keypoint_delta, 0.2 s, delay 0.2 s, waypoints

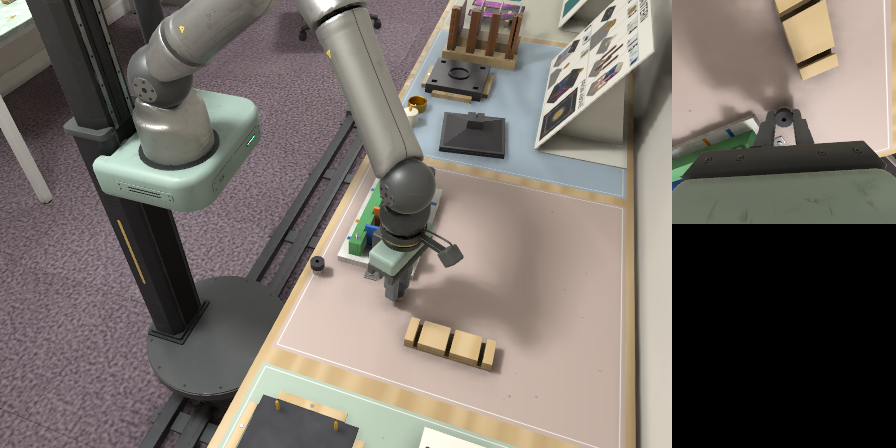R 90 724 576, 0 100 0, -63 0 -78, 24. Camera 754, -1 71 71, 100 2 0

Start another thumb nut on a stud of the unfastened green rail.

R500487500494499492506499508
